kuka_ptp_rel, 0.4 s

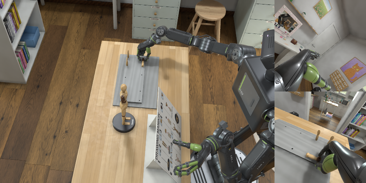R joints 17 54 10 54 76 -62 -20, 472 -606 37, 10 33 -94, 96 -26 1, 11, tips 15 28 124, 16 65 125, 6 43 74, -10 40 66, -21 39 59. L joints 43 26 -9 127 -14 -83 113, 555 303 486, 98 -22 2, -22 -97 -9, 96, tips 15 12 123, 21 -106 124, 4 -106 125, -13 -107 122, -28 -104 102. Torso joints 476. Base. Camera 839 824 1599, -14 -60 -79, -98 20 3

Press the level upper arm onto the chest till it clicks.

R: PTP_REL {A1 0.13, A2 -0.10, A3 -0.11, A4 -0.16, A5 -0.05, A6 0.07, A7 -0.08}
R: GRIP(0.0)
R: SET_thumb({thumb_x -0.9, thumb_y 5.1, thumb_z 0.4})
R: SET_index({index_x 0.1, index_y -5.7, index_z -0.1})
